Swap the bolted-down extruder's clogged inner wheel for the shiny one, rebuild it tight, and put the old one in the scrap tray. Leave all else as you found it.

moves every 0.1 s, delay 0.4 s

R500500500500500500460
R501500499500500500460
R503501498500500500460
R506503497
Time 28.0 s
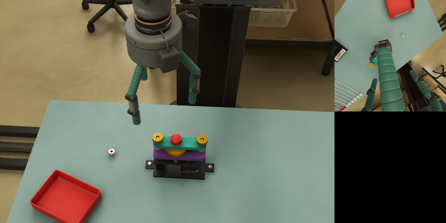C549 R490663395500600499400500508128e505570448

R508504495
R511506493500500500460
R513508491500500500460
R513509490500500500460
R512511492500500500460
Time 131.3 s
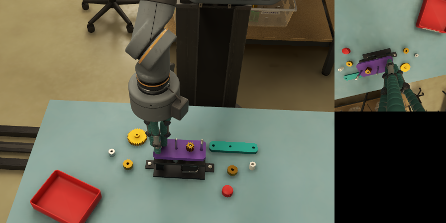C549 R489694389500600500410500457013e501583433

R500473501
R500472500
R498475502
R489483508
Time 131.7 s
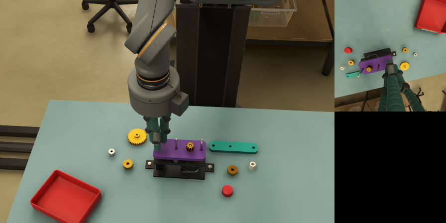C549 R489688389500600499410500457013e502580436

R478492515
R466501523
R458508528
R457517529
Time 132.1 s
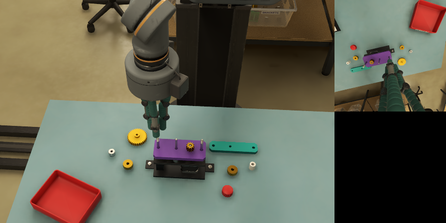C549 R488678390500600499410500457013e503576439

R459525528
R466535524
R473543519
R484548511
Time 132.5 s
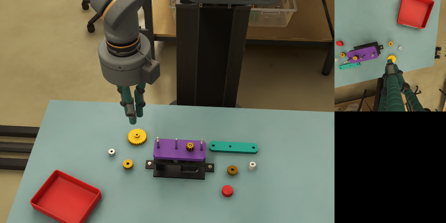C549 R470681402501600500410500457013e491574446

R493548505
R498540502
R500529500
R500518500
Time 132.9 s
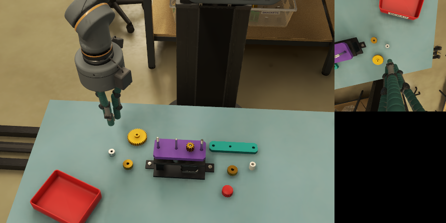C549 R459699411501600500410501457013e480582444

R500509500
R501503500
R501501500
hold
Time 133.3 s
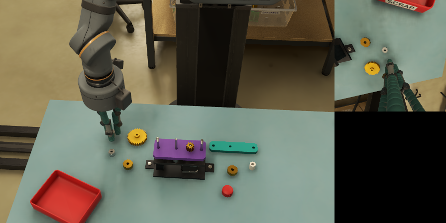C549 R458712411500600500410500457013e476590439

hold
R500501499500500500510
hold
hold
hold
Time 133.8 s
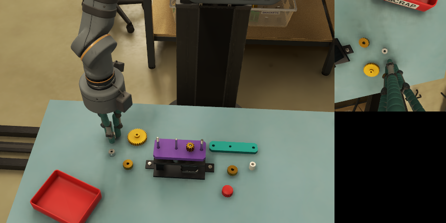C549 R458713411500600500410500457013e476590439

hold
hold
R500497500
R500491500
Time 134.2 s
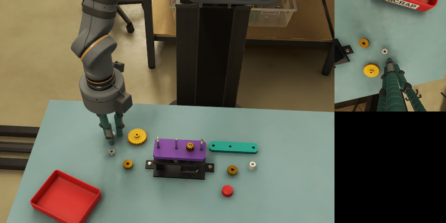C549 R458713411500600500410500457023e476591439

R501479500
R502466500
R508459497
R519457492
R530460486
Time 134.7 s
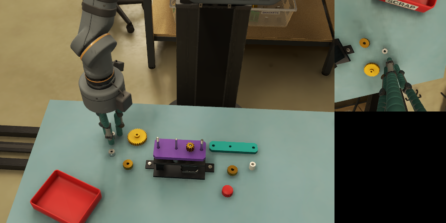C549 R458710411500600500410500457023e477587441

R539466482
R544473480
R546478479
R548482478
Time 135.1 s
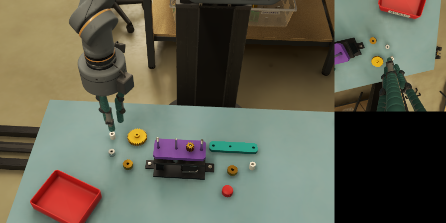C549 R462695409500600499409499457023e483579445

R549486478
R547490478
R545495479
R537501483
